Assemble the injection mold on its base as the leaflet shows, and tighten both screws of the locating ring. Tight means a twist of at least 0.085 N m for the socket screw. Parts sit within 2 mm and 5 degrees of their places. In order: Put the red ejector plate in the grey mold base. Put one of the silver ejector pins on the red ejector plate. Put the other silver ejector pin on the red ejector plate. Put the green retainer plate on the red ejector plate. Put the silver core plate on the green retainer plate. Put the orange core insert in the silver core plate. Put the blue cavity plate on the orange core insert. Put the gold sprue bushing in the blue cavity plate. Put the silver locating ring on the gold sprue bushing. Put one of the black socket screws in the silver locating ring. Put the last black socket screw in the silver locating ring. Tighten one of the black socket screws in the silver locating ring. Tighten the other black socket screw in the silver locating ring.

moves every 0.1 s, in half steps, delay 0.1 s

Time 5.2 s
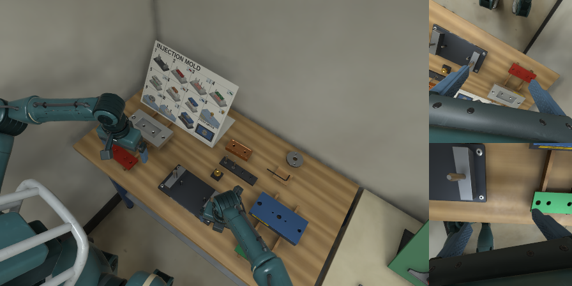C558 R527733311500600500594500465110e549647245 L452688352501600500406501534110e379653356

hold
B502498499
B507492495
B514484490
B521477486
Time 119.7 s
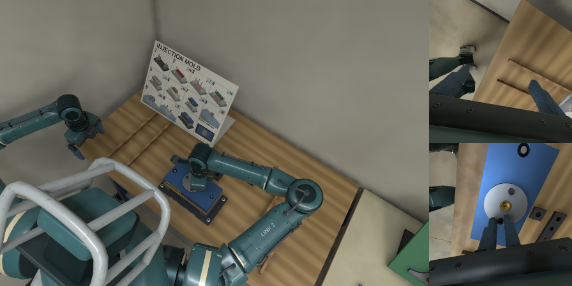C558 R508730345500600499500501600014e574663310 L409721378500600501536499593110e345677340

R501500502500394500500
R500500500500392500500
R500500500501392502500e502506499
R500500500501392502500
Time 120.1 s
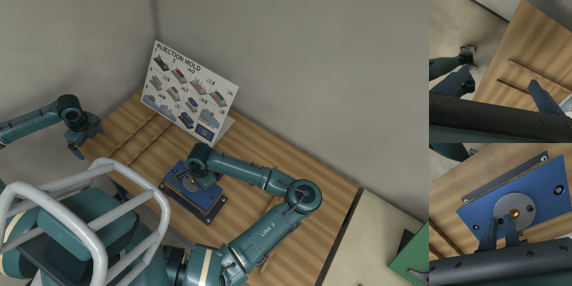C558 R508730345500600499428501569014e574666311 L409721378500600501536499593110e345677340

R502500499500394500500
R500500500500392500500e502504499
R500500500500394500500
R500500500500394500500
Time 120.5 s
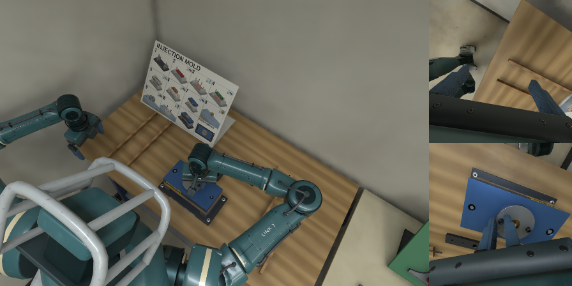C558 R508730345500600499400500497014e575667311 L409722378500600501536499593110e345677340

R500500500499392503500
R500500500499400503485e500504500
R500500500500438500500
R500500500500474500500
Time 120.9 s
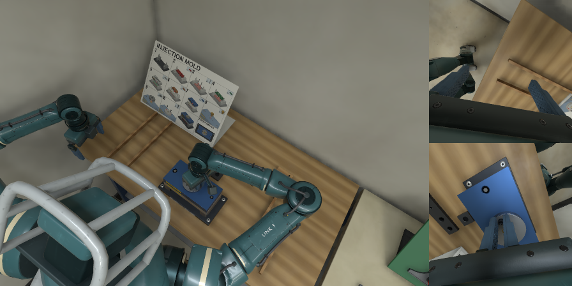C558 R508730345500600498428499431009e575669311 L409721378500600501536499593110e345677340

hold
hold
hold
hold
R500500500500544500500
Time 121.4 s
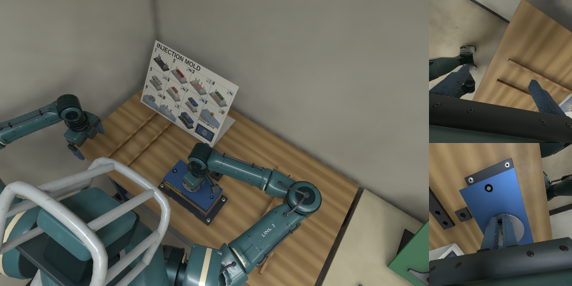C558 R508730345500600498432499427009e575669311 L409721378500600501536499593110e345677340

R500500500499588498500
R500500500499606498500e498492501
R500500500501606497500
R500500500501606497500
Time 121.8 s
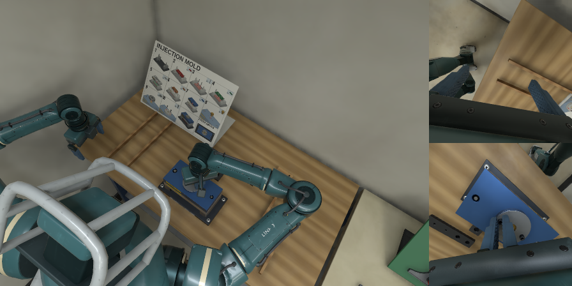C558 R508730345500600498402500481009e575668311 L409721378500600501536499593110e345677340

R500500500499608498500e496488501
R500500500500608500500
R502500499499608498500
R502500499499606498500e499490498
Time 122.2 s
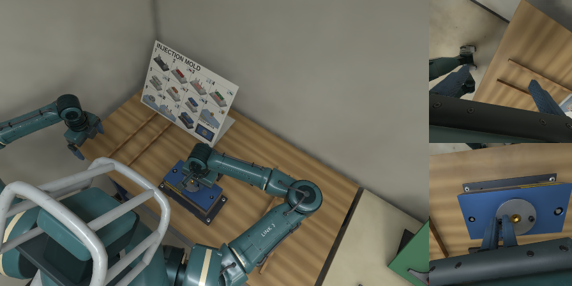C558 R508730345500600499418500557009e575666311 L409721378500600501536499593110e345677340

R502500499499606498500
R502500499499608498500
R502500499499608498500e494490502
R502500499499608498500
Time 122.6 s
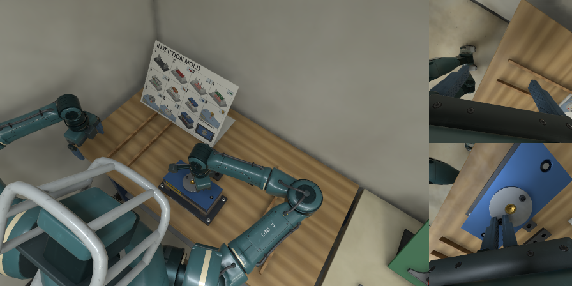C558 R508730345499600499483501599009e574665311 L409721378500600501536499593110e345677340

R502500499499608498500e497486499
R502500499499608498500
R502500499499606498500
R502500499499608498500e497486499
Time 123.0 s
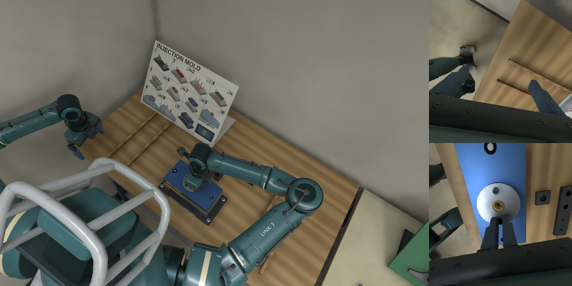C558 R508730345500600499559501581009e574662310 L409721378500600501536499593110e345677340

R502500499499608498500
R501500497499608498500
R501500497499608498500e497488499
R501500497499606498500
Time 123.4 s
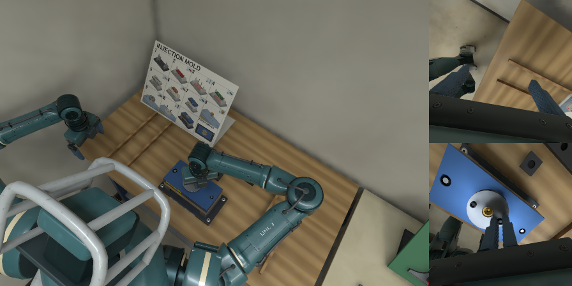C558 R508730345500600499599500514009e573660310 L409721379500600501536499593110e345677340

R501500497499608498500
R499500498499608498500e497484499
R499502498500608500500
R499502498499608498500
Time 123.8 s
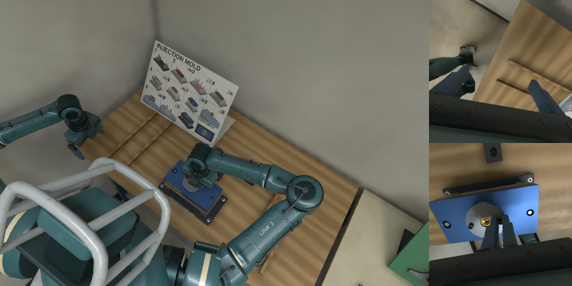C558 R508730345500600499579499438009e573658310 L409721378500600501536499593110e345677340

R499502498497606499500e496486499
R499502498498608501500
R499502498500600500500
R499502498500562500500
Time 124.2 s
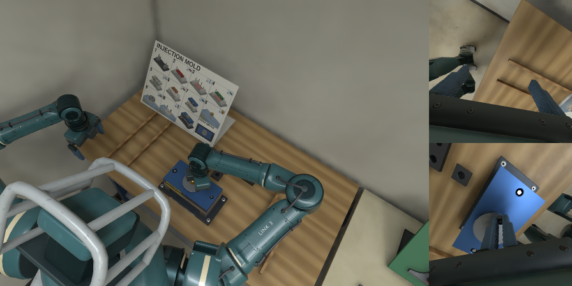C558 R508730345500600499512499401009e572655310 L409722378500600501536499593110e345677340

R499502498500516500510
R499502498500460500506e499500503
R500500500500416500500
R501500502500394500500
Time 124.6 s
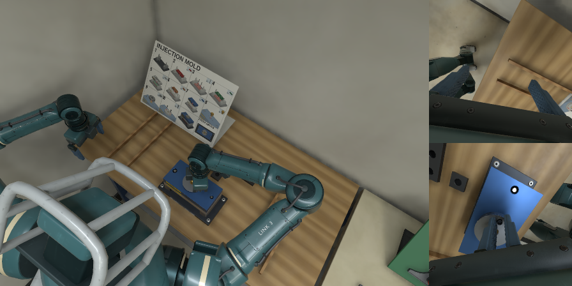C558 R508730344500600499515499401015e572655310 L409721378500600501536499593110e345677340

R501500502501392502500e504510499
R500500500501394502500
R500500500500394500500
R500500500500392500500
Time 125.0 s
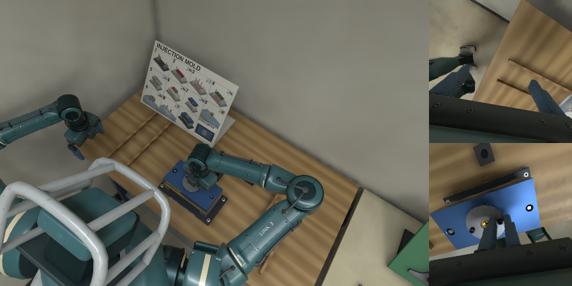C558 R508730345500600499581499441015e572657310 L409721378500600501536499593110e345677340

R500498500498392501500e504508501
R500500500498392501500
R498500501501394502500
R500500500501392502500e504510499
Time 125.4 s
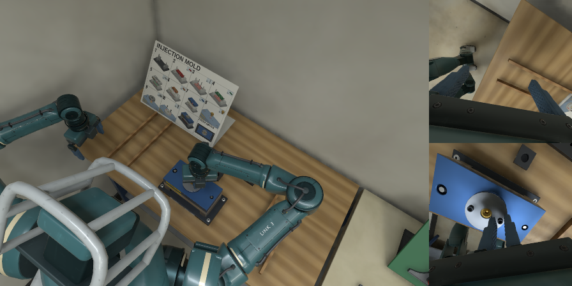C558 R508730345500600498599500517015e573660310 L409721378500600501536499593110e345677340

R502500499500392500500
R500500500500392500500
R500500500501394502500e502506499
R500500500501394502500
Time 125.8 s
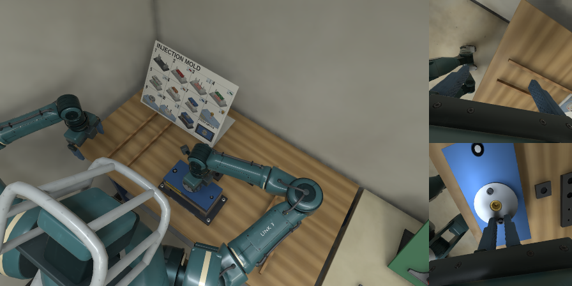C558 R508730345500600499556501583015e574662310 L409721378500600501536499593110e345677340

R500500500500392500500
R500500500500392500500
R501498502500392500500e501506502
R500500500500392500500
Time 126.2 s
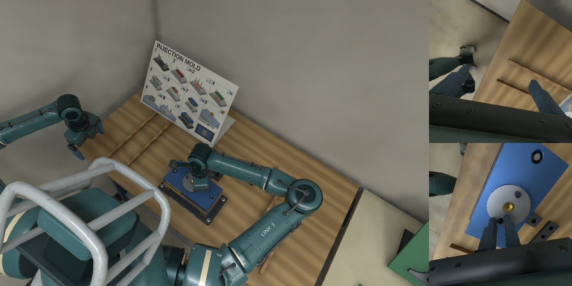C558 R508730345500600499480501598015e574664311 L409721378500600501536499593110e345677340

R500500500501394502500
R500500500501394502500e500508500
R500500500500394500500
R500500500500392500500
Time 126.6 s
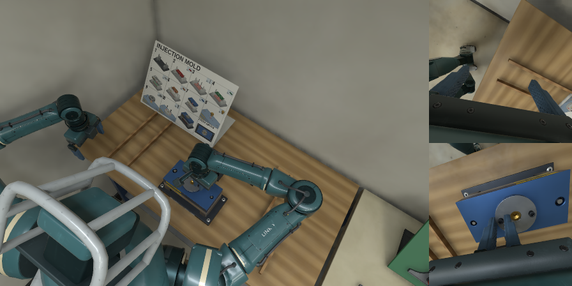C558 R508730345500600499416501554015e575666311 L409722378500600501536499593110e345677340

R500500500500394500500e502504499
R500500500501392502500
R500500500499392503500
R500500500500392500500e499506503
